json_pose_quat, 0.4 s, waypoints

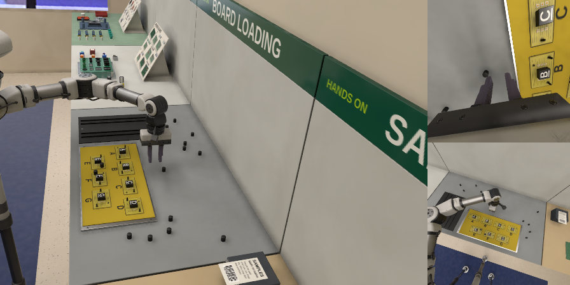R 554 -498 911, -1 0 -100, -73 69 1, 28. Base. Camera -517 -1285 1729, 78 39 -48, 49 -87 9
{"arm": {"position": [0.554, -0.498, 0.911], "rotation": [0.003, 0.395, -0.919, -0.003], "gripper": 0.028}, "base": [0.000, 0.000, 0.000]}

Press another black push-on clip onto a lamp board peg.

{"arm": {"position": [0.579, -0.522, 0.899], "rotation": [-0.001, 0.394, -0.919, -0.001]}}
